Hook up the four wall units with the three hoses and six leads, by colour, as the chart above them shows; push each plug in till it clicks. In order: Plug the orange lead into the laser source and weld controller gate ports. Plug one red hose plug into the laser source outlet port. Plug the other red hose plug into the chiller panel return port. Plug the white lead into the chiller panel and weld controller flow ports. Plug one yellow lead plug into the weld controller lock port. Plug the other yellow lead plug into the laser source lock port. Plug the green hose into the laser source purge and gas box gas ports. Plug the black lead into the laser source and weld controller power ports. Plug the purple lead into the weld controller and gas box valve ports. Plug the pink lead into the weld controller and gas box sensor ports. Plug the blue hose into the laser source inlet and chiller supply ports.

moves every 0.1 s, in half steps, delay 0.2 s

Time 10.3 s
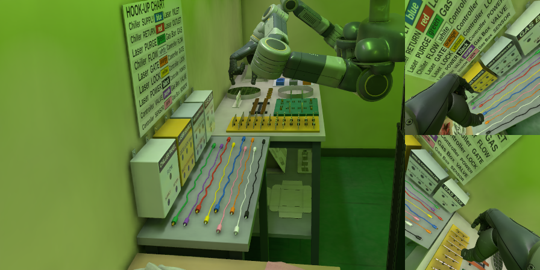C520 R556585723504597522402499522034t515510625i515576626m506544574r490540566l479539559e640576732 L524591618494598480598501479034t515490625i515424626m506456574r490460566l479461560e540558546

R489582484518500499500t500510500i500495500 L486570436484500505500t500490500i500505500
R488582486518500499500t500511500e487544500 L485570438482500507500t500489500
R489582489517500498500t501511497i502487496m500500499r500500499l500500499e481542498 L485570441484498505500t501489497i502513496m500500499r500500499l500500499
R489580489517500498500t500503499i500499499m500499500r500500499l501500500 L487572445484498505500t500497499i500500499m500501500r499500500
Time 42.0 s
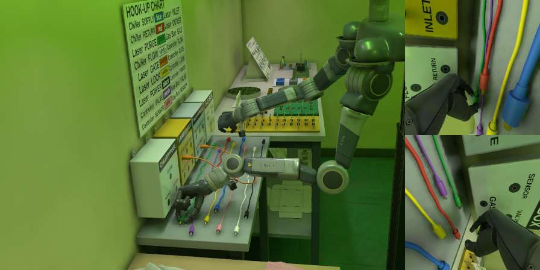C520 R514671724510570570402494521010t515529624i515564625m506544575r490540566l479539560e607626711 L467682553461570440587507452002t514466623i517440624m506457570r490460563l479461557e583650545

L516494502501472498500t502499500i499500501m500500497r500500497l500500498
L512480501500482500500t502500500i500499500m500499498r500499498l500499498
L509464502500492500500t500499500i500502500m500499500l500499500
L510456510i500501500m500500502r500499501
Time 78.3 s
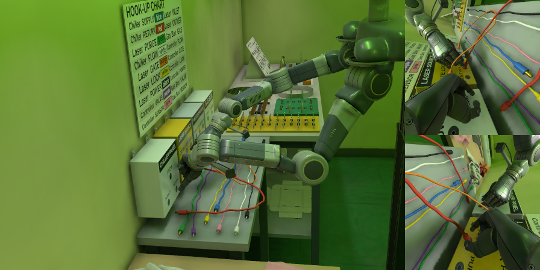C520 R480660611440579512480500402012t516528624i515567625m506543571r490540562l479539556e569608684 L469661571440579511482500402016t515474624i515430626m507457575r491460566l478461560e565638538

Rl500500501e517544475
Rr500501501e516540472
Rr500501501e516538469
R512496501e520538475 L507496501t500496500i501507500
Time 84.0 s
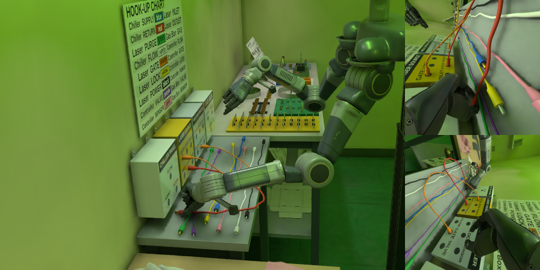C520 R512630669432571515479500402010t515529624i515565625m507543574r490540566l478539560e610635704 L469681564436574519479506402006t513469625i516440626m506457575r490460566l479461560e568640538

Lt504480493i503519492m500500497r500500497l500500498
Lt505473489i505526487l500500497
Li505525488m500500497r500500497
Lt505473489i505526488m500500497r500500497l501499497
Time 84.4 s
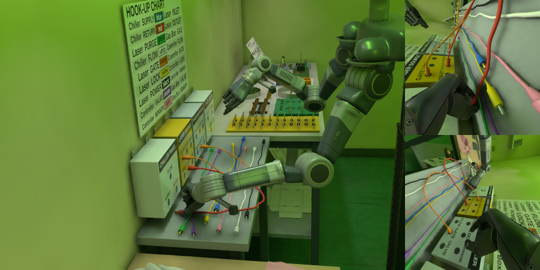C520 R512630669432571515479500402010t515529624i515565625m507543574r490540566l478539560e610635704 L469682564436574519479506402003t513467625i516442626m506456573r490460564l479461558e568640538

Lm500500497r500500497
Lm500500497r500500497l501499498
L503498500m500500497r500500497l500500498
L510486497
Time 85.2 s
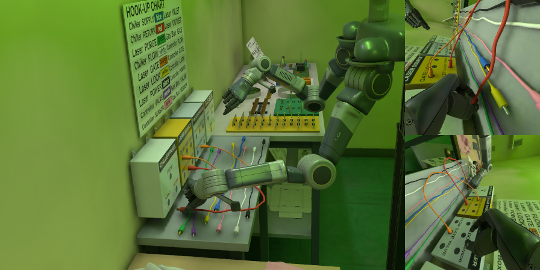C520 R511630669432571515479500402010t515529624i515565625m507543574r490540566l478539560e610635704 L471677564436575518479505402002t513466624i517442626m507456566r490459558l479460552e570641538

L512442517497500500500m500499498l500499499
L511442521496502502500r499498499e495496494
L510440523496502502500
L508448519497500500500
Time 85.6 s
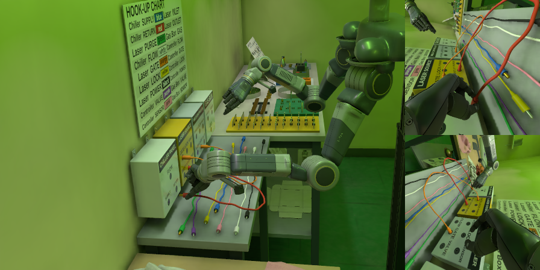C520 R512630669432571515479500402010t515529624i515565625m507543574r490540566l478539560e610635704 L474665566436575516479503402003t513467625i516442626m507455563r490458556l478459551e572642538

L506458515497500500500
L505476509
L503492502
hold
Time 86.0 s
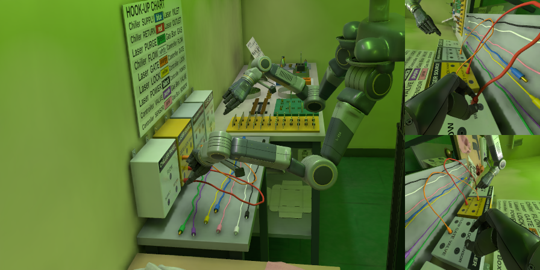C520 R512630669432571515479500402010t515529624i515565625m507543574r490540566l478539560e610635704 L475655570435575514478500402003t513467624i516442626m507455563r490457556l478458551e570641537

hold
hold
L503498500
hold
L504498498
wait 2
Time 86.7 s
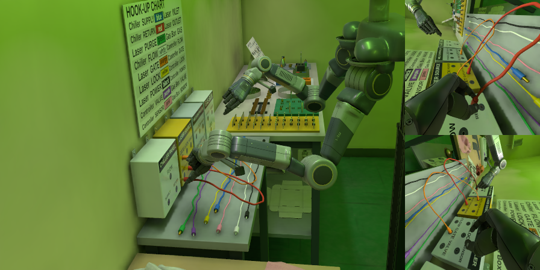C520 R512630669432571515479500402010t515529624i515565625m507543574r490540566l478539560e610635704 L475655570435575514478500402003t513467624i516442626m507455563r490457556l478458551e570641537

hold
L502498501
hold
L500504500
L499516502500498503500
L496526502500496503500
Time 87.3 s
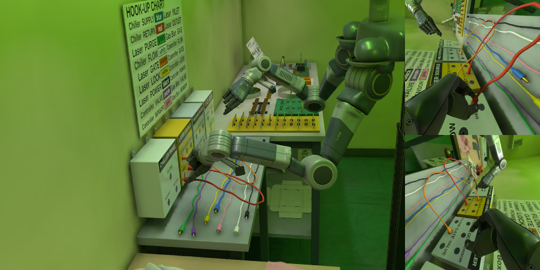C520 R512630669432571515479500402010t515529624i515565625m507543574r490540566l478539560e610635704 L475655570435575514478500402003t513467624i516442626m507455563r490457556l478458551e570641537

L496530502500496503500
L495528504
L493524502500498503500
L494514501
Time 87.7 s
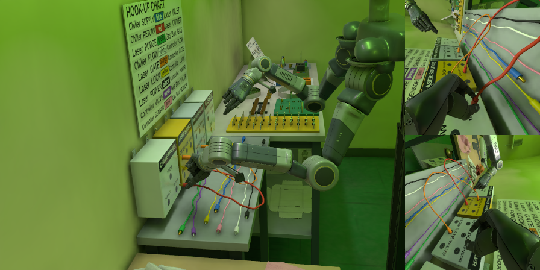C520 R512630669432571515479500402010t515529624i515565625m507543574r490540566l478539560e610635704 L474661570434574513481500402003t513467624i516442626m507455563r490457556l478458551e572643538

hold
hold
L503498500
hold
hold
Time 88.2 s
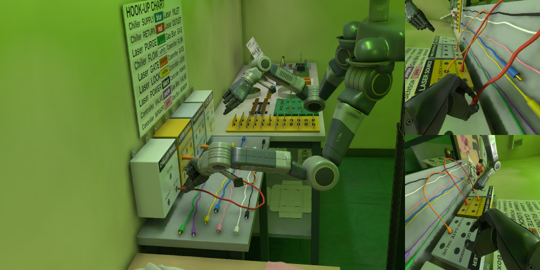C520 R512630669432571515479500402010t515529624i515565625m507543574r490540566l478539560e610635704 L473664571433573513481500402003t513467624i516442626m507455563r490457556l478458551e572643539

hold
Lt504486496
L500498500
L497498500
L494498501
L494500501
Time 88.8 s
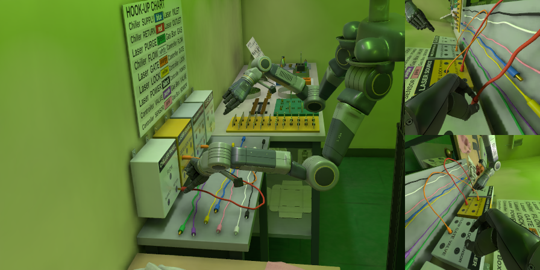C520 R512630669432571515479500402010t515529624i515565625m507543574r490540566l478539560e610635704 L472664571433573513481500402004t514467625i517442626m507455563r490457556l478458551e572643539

L494498501
L494498501
L494498501
Lt502485495i501515495
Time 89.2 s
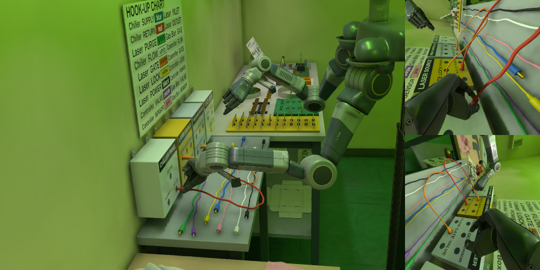C520 R512630669432571515479500402010t515529624i515565625m507543574r490540566l478539560e610635704 L471664571433573513481500402004t514467625i517442626m507455563r490457556l478458551e571642539

Lt502482494i502517494
Lt502479493i503519492
Lt503477492i504522491
L494498498t504468486i506531484
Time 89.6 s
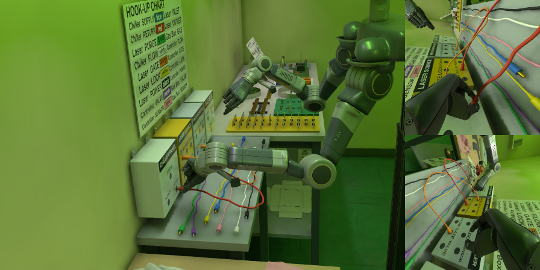C520 R512630669432571515479500402010t515529624i515565625m507543574r490540566l478539560e610635704 L470664571433573513481500402003t515467625i516442626m507455562r490457556l478458551e570642539

L488496499t505462481i507536479
L486496502
L484496501i507536479
L486496499
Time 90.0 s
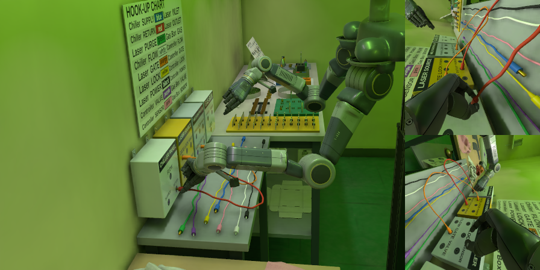C520 R512630669432571515479500402010t515529624i515565625m507543574r490540566l478539560e610635704 L469664571433573513481500402002t514466624i517442626m507455562r490457556l478458551e569641539

L483496499
L480496500
L478496498
L477496497
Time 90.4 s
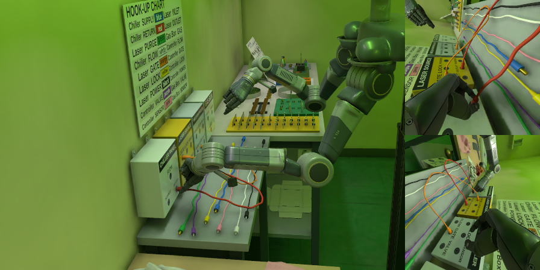C520 R512630669431571515479500402010t515529624i515565625m507543574r490540566l478539560e610635704 L468664571434574513480500402002t515466624i516442626m507455562r490457556l478458551e568640539

L480496497
L478496496
L475496496
L475496496
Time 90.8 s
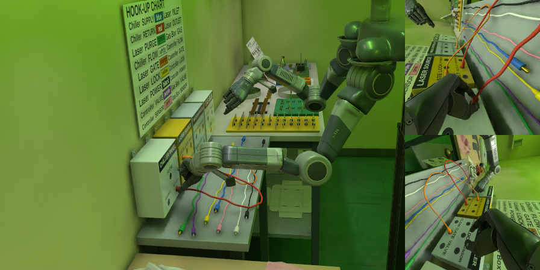C520 R512630669431571515479500402010t515529624i515565625m507543574r490540566l478539560e610635704 L467664572434574514480500402002t515466624i516442626m507455562r490457556l478458551e566639539

hold
hold
R500508503500506500500t500501500i500499500 L484498498
R505514506499514502500 L490498497t502472488i505530486
R511520509499524502500 L496498499t500490497i501511497
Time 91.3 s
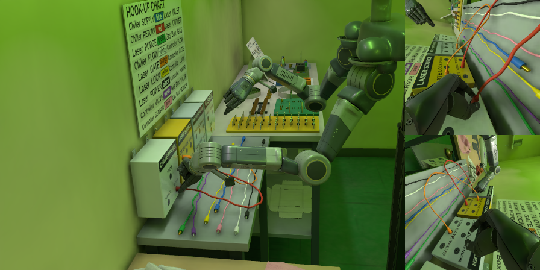C520 R512630669431571515479500402010t515529624i515565625m507543574r490540566l478539560e609635704 L467664572434574513480500402002t517465624i516441626m507455562r490457556l478458551e566638539

R515524509500530500500e532526479 L500500500t500501500i500499500
R517524511502532501500 L500500500t500502500i500498500
R519524512500534503500 L503496500t500503500i500497500
R520526513499534502500 L518484496t500503499i500497499
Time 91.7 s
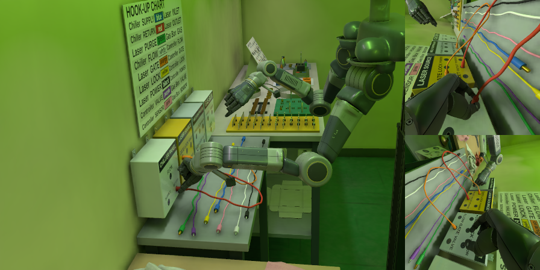C520 R514634671434571526463499407009t515530624i515564625m507543574r490540566l478539560e615640700 L467663572433573513481500402004t517466624i516440626m507455562r490457556l478458551e567640539

R520524513499534502500 L535470491502498501500t499503500i499497499m500501503r500502502l500501502
R521524512500534503500 L551468486502486501500t499502500m500501504r500501504l500501503
R520526513502534501500 L563474481502474501500t499500501i499500500m500503506r501503505l501502506
R519526515500532500500 L563484478502468501500m500500507r500501506l500500504
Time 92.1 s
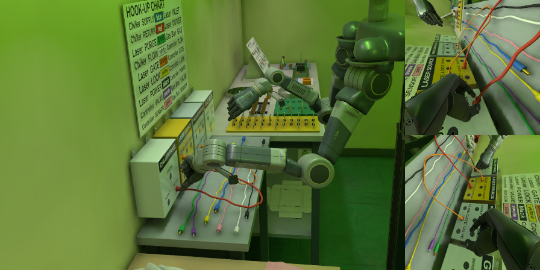C520 R518640675442570541440498420009t515530624i515564625m507543574r490540566l478539560e622647691 L470660571432573513482500402009t517470624i516437626m507455563r490458556l478459551e570641539

R517526513499532502500 L557490476500466500500m500499505r500500504l500500502
R517528513499534502500 L548494474500466500500t499500500m500500503r500499503l500500502
R519528512500534500500 L540496471500464503500m499500502r500500502
R520530513502534501500 L537498468500464503500m499500502r500500502
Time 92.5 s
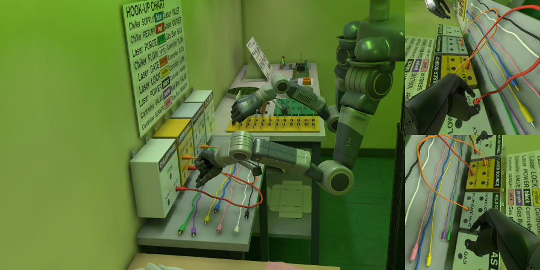C520 R522646678454570554422497438009t515530624i515564625m507543574r490540566l478539560e627652680 L483656565431572498504501400009t516470625i515436626m507457571r490460563l478460556e585650542

R520530513502534501500 L537496468500464500500l501500501
R521530512500534500500 L536496467500464500500m500499502r500500501l501500501
R523532513499534502500 L533498467500466503500
R523534513500534503500 L530500468500466503500m500500501l500501501
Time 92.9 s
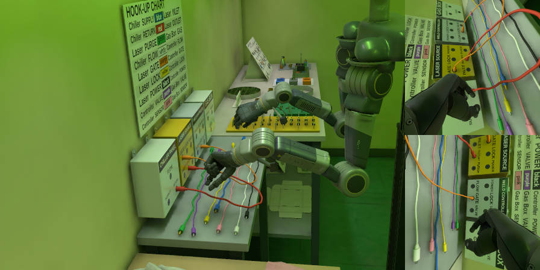C520 R527653682469570564408497460009t515530624i515564625m507543574r490540566l478539560e631655670 L492656558433571479532502405009t515470625i515436626m506457573r490459565l478460558e598654547

R523534513502532501500 L530500468500464500500
R526536512500532500500 L529500466500464500500
R527538511499534502500 L529500466500464503500
R527538508499534502500 L527500468500464503500
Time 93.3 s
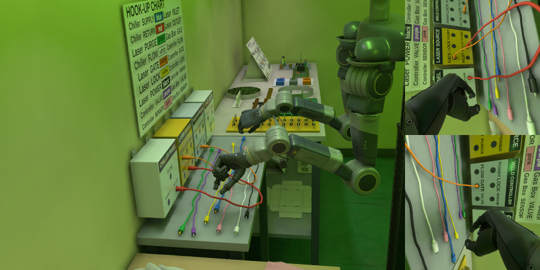C520 R532660685486570570401495485009t515530624i515564625m507543574r490540566l478539560e635655664 L499656550441571462556502417009t515470625i515436626m506456574r490460566l479461559e608655552

R527538508500532500500 L527504468502466501500
R521532509500526500500 L525506468502466501500
R515522507500518500500 L522510469499464502500
R510510503500510500500 L520516475499464502500
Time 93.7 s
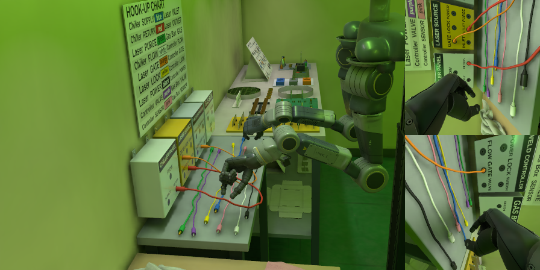C520 R538669687503571571401495510009t515530624i515564625m507543574r490540566l478539560e636655662 L505656542452571448576504435009t515470625i515436626m506457574r490460566l478461559e615655555

L516522479502464501500
L508536486502464501500
L501550496499468502500
L496552502499474502500
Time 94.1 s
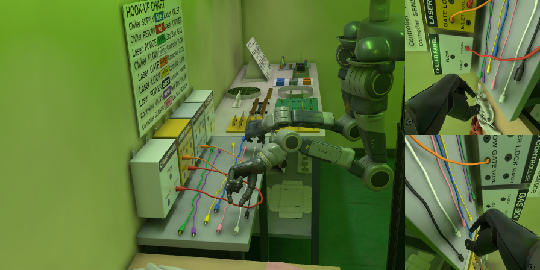C520 R541672688510571570402494519009t515530624i515564625m507543574r490540566l478539560e635655662 L510660535468571437591505459009t515470625i515436626m506457574r490460566l478461559e619655557

L494542505500480503500
L498522503500488503500
L500506500500496500500
L503500500
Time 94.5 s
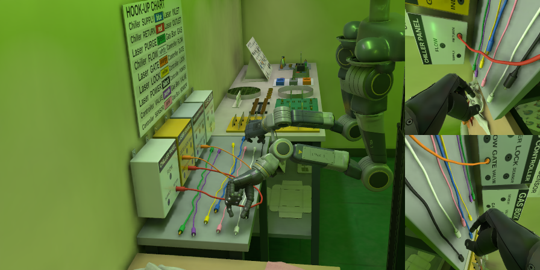C520 R541672688510571570402495519009t515530624i515564625m507543574r490540566l478539560e635655662 L509671535480570432597506478009t515470625i515436626m506457574r490460566l478461559e619655556

hold
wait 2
L500500500
hold
hold
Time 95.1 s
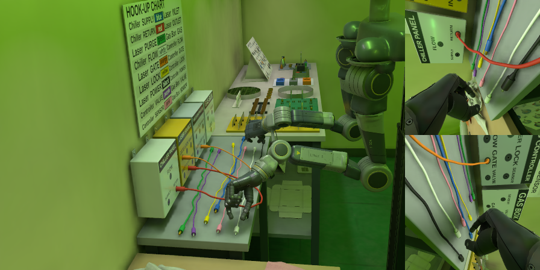C520 R541672688510571570402495519009t515530624i515564625m507543574r490540566l478539560e635655662 L509672535481570432598506480009t515470625i515436626m506457574r490460566l478461559e618655555

hold
R503518500 L503518500
R503536500 L500536500
R503538500 L500538500
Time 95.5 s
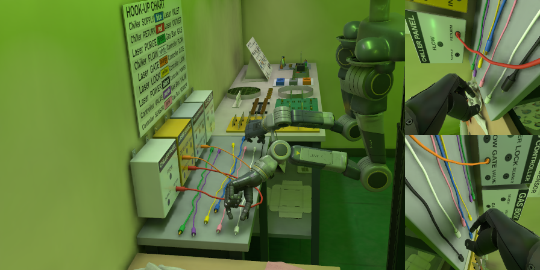C520 R540672688509571570402494519009t515530624i515564625m507543574r490540566l478539560e635655662 L509672535481570432598506480009t515470625i515436626m506457574r490460566l478461559e618655555

R500532500 L502532501
R500526500 L503526500
R503518500 L503518500
R503510500 L503510500
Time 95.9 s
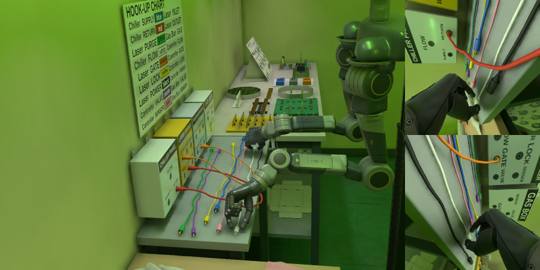C520 R540681688510571570402495519009t515530624i515564625m507543574r490540566l478539560e637655659 L509680535482570431598506480009t515470625i515436626m506457574r490460566l478461559e620655556

hold
Lt503501500
Rt504498500 Lt503501500
Rt503504500i501496500 Lt503495500i501505500
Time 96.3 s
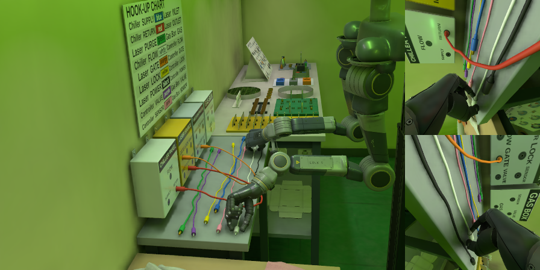C520 R541682688510570570402494519008t512531624i515564625m507543574r490540566l478539560e638655659 L509682535481570431598506480008t513469624i515436626m506457574r490460566l478461559e620655556

Lt502496500
Ri501495500 Lt502495500i500506500
Rt502504500i500494500 Lt502495500i500506500
Rt502504501i501494500 Lt502499500i500504499
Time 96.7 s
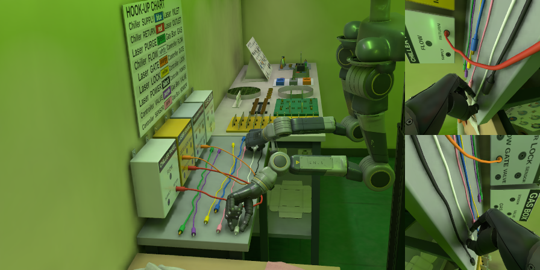C520 R540682688509570570402494519005t513533624i515562626m507543574r490540566l478539560e638655659 L509682535481570431598506480004t513467624i516439626m506457574r490460566l478461559e620655556

Rt502504500i500496499 Lt503491497i502510496m500500499r500500499l501500499
Rt503508497i502489496m500500499r500500499l500500499 Lt504481493i504519492m500500497r500500497l501500498
Rt504517493i504480492m500500497r500500497l501500497 Lt505474489i505525488l501500497
Rt505524489i505473488 Li504524489m500500497r500500497
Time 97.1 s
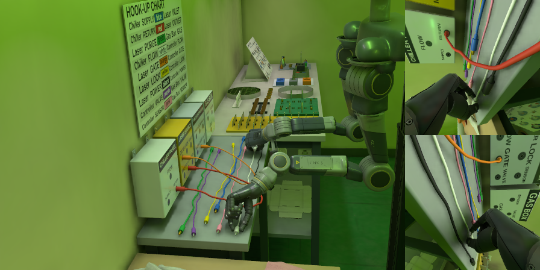C520 R540682688509570570402494519002t513535625i515561626m507543574r490540566l478539560e638655659 L509682535481570431598506480002t513466624i516442626m506456574r490460565l479461559e620655556

Rm500500497r500500497l501501497 Lt504476490i504525488m500500497r500500497l501500497
Rm500500497r500500497l501501497 Lm500500497r500500497
Rt504522491m500500497r500500497 Li505525489m500500497r500500497l500499498
Rm500500497r500500497l500500498 Lm500500497r500500497l500500498
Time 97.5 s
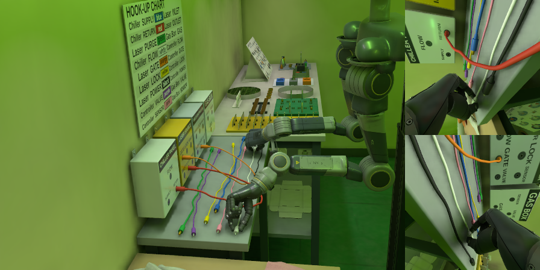C520 R540682688509570571402494519000t514537623i516559626m507544571r490540563l479539557e638655659 L509682535481570431598507480000t513465624i516442625m506456570r490460561l479461555e620655556

Rm500500497r500500497l500500498
Lm500500497r500499498l500499498
R504494498498498499500m500500497r500501498l500501498 L503492502501502498500
R505474494498496499500 L506472505501506498500m500500497r500499498
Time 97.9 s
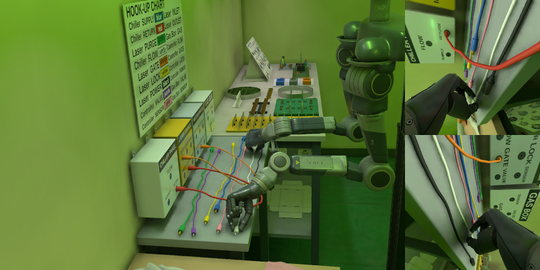C520 R540682688509570571402494519000t514537623i516559626m507544567r490540559l479540554e638655659 L509682535481570431598507480000t513465624i516442626m506456567r490460558l479461553e620655556

R509450489496492499500t503520492i503477490m500500497r500501498l500501498 L512448504502512497500t504479492i504521490r499499499l500499499
R517436485492486497500t502512496i502484494r500501498 L522434504506518495500t503487496i502514495m500499498r499499499
R528432484488480496500t502509497i499487495m500501498l500501499 L530428503509524492500t503490497i502511496l500499499
R539432482485474496500t505509497r499502499 L539428502511528489500t503488496i502513495r500498499
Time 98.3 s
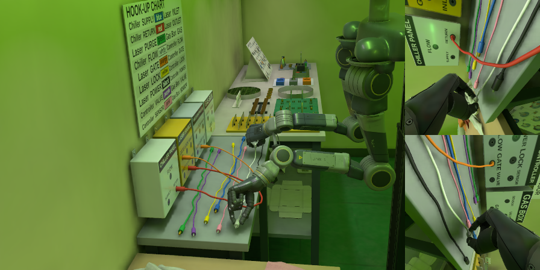C520 R541675686506572569401495514000t513537623i521558626m507544564r490541557l478541551e639655658 L510674536478572434596505473001t513465624i517443625m506456564r490459557l478459551e621655556

R543436483484470495500t506512496e527492445 L543434500514532488500t503485495i503515494
R545442484485468493500t505516495i502486495e517492455 L546440500511532489500t502482494i503518493
R545448482486466495500t503519494i503483494e513494470 L544448499510532490500t502480493i503520492
R545456482488466496500t503521492i504481492e509496479 L544458499510534490500t503478491i503522490
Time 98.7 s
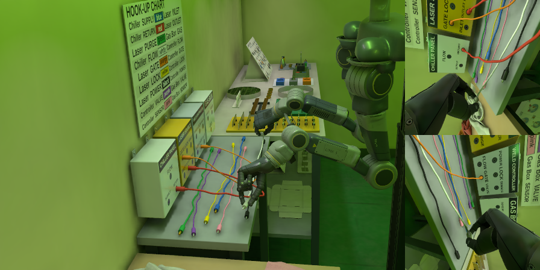C520 R549660682496580560400499494002t515535624i516558625m507545563r490543556l478542551e644654648 L518660537470579447588501453002t514465624i517443625m506455563r490457556l478458551e622655558

R546464483489466494500t502522491i504477490 L547466498509534489500t504476490i503525488
R548468481489466494500t503524490i504474488 L548474497509534489500
R546472480489466494500 L545478497507534491500
R542478479491466495500t506523490i502475488 L544482496507534491500i505524489
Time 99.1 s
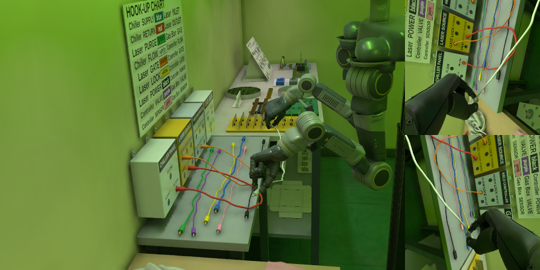C520 R558651677484585550405501468000t513537623i520558626m507545563r490543556l478542551e647653642 L528651538464584461573499432001t513465624i516443625m506455563r490457556l478458551e618655558

R531482476494466495500 L534484499506534492500
R518484473495464496500 L520482503504536495500
R498486470497464500500 L505480506504536498500
R477490464499466502500 L487478510502534501500
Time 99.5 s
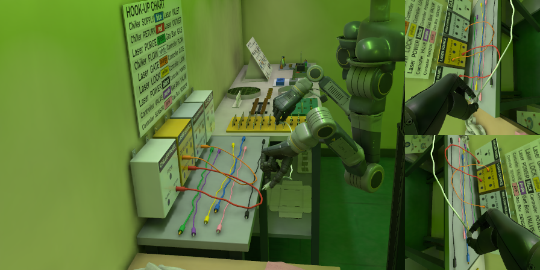C520 R566646672474588540417501444000t513536623i517558626m507545563r490543556l478542551e645653642 L536647538459588475552500415001t513465624i516443625m506455563r490457556l478458551e611656555

R456492459502466504500t506520492i503478490 L468476515499534504500t505479492i504521491e450492456
R439494458504466508500t505513496i501485495 L451472520499534507500t504487496i502514495
R426498455504468511500t505515495i502484494 L440472522500532510500t504488497i502512496
R416500455504470511500t504519493i503481492 L432472526500530513500t504489497i502511496
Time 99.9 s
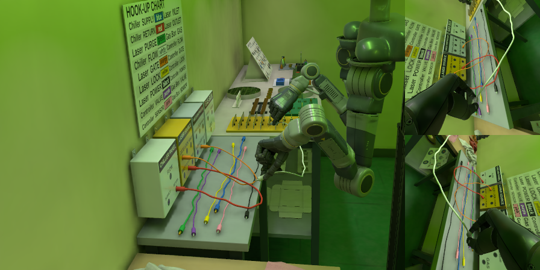C520 R558644663462587532435500424001t514536624i516558626m507545563r490543556l478542551e640655653 L531642542452587487527501404001t513465624i516443625m506455563r490457556l478458551e600655547

R412502457506474512500t503521492i504479491 L428474525499526514500t503486495i502514495
R414502461506476512500t503524491i505477490 L428476525500524513500t502483494i503516494
R416504465504476511500t503525490i505476489 L429480523500522513500t502481493i503519493
R415508469504478511500 L430484522499522512500t502479492i504521491
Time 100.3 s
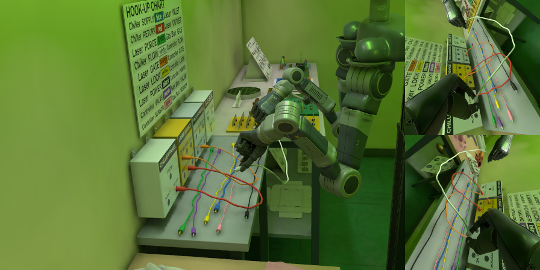C520 R539644653449582526454499411001t516535624i517558626m507545563r490543556l478542551e629655670 L514636547442582498505501400002t515466624i516442626m506455563r490457556l478458551e588651540

R416512475504480511500e444474543 L430488522500520510500t503476490i505523489
R419514480503482510500 L430492522500516510500t503478492i504521491
R423516488502486507500 L431500520499514507500t503476490i504522490
R427520496501490506500 L434506520499512504500t503475490i505524489
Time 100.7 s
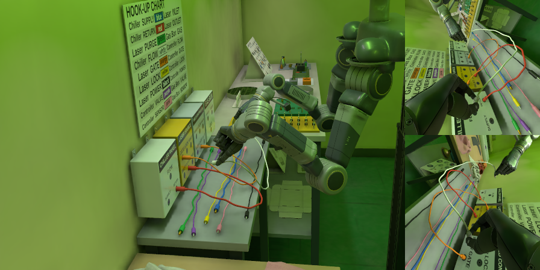C520 R519646646440577520469500405001t515536624i516558626m507545563r490543556l478542551e615650681 L498633552437577508489501401001t514465624i516443625m506455563r490457556l478458551e576645536

R429524503499492504500 L437512517499508504500
R433528509500494503500 L438516515500506503500
R439526511500496503500t502524490 L442516516500504503500
R447524510499496502500 L449514514500502503500
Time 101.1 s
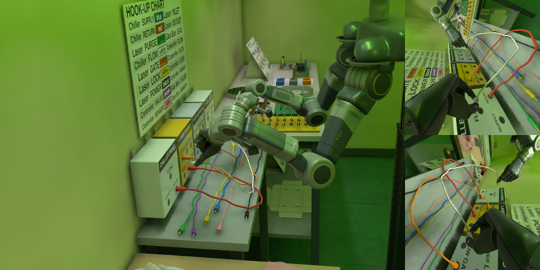C520 R503651645437576516476501403001t515536624i516558626m507545563r490543556l478542551e604644685 L482635557436575513481500402001t514465624i516443625m506455563r490457556l478458551e567639535

R464516507 L467510510499502502500
R486506505 L489504504
Rt502521492i504479491 Lt503478491i504520491
R504498501500500503500t501514495i503486495 Lt502486495i502513495
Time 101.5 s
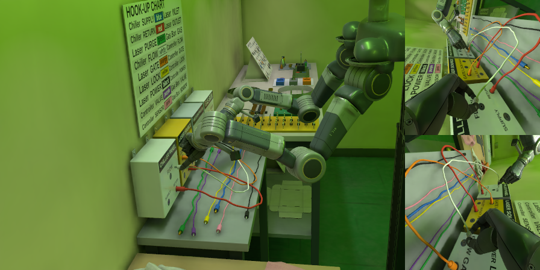C520 R492655646436576514479500402001t515536624i516558626m507545563r490543556l478542551e597640686 L472638559436575514478500402001t514465624i516443625m506455563r490457556l478458551e561634536

Rt500511496i502489496 Lt502489496i502510496
Li502511496
hold
Rt502511497
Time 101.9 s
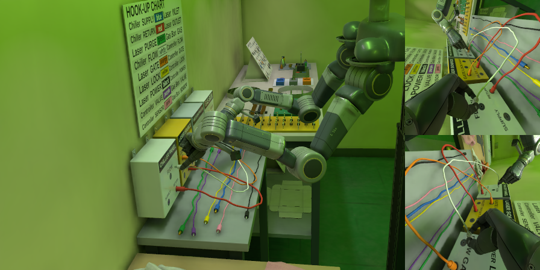C520 R492655646435575514479500402001t514535624i516558626m507545563r490543556l478542551e598640686 L472638559435575514478500402002t514465624i516442625m506455563r490457556l478458551e562634536

R502504501 L500504500
R498516503500498503500 L499514502500500503500
R495524504501498506500 L498524503502500504500
R494528505502500507500 L496528502502500504500
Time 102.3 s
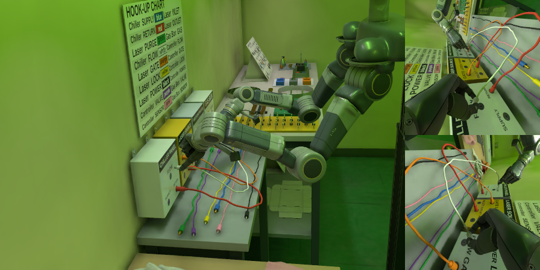C520 R492656646435575514479500402002t513535624i516558626m507545563r490543556l478542551e598640686 L472639559435575514478500402002t514466624i516442625m506455563r490457556l478458551e562634536

R492526507501500506500 L496526502
R492520504499500504500 L495520504500498503500
R495512504500500503500 L495512504
hold
